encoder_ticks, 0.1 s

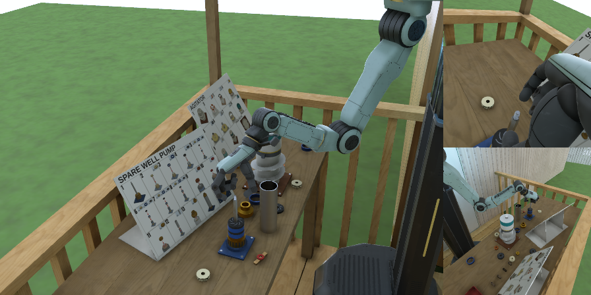R joints -40 23 98 11 -77 19, 536 484 197, -14 36 -92, 87 49 6, 33, tips 21 20 133, 21 92 134, 8 52 87, -13 48 77. Torso joints 695. Base. Camera 261 1517 994, 25 -83 -50, -96 -26 -4
1594,2315,3159,2170,1174,2264,33,21,20,133,21,92,134,8,52,87,-13,48,77,695,0,0,2048

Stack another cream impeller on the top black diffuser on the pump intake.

1593,2343,3226,2149,1078,2305,33,22,20,132,21,92,134,8,52,89,-13,48,79,695,0,0,2048
